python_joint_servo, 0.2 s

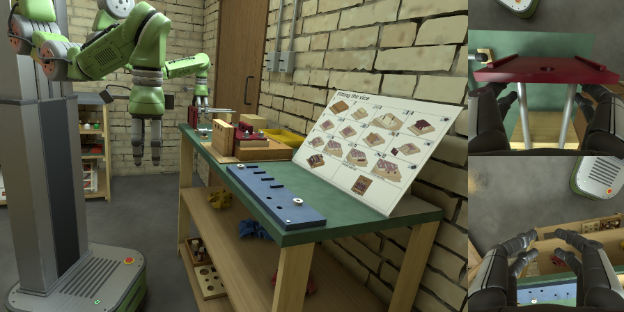R joints 26 -10 69 52 123 144 -13, 468 -385 961, 0 0 -100, -35 94 1, 27, tips 18 -22 147, 18 22 147, -18 22 147, -18 -22 147. L joints 47 -20 74 50 47 -131 -60, 358 494 921, 0 1 -100, -48 88 1, 98, tips 18 56 147, 18 -57 147, -18 -58 147, -18 57 147. Torso joints 774. Base. Camera 717 -942 1153, -11 95 -29, 99 13 8
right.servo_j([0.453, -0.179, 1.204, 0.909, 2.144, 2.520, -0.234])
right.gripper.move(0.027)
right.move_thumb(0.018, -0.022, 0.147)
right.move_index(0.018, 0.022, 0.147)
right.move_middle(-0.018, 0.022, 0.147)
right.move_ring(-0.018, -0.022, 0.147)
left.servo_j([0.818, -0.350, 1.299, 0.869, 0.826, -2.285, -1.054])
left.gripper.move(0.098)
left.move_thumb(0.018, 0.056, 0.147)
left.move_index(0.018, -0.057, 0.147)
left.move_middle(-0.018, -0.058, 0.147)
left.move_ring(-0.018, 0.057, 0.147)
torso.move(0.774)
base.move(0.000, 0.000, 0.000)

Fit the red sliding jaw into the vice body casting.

left.gripper.move(0.087)
left.move_thumb(0.018, 0.051, 0.147)
left.move_index(0.018, -0.051, 0.147)
left.move_middle(-0.018, -0.052, 0.147)
left.move_ring(-0.018, 0.051, 0.147)
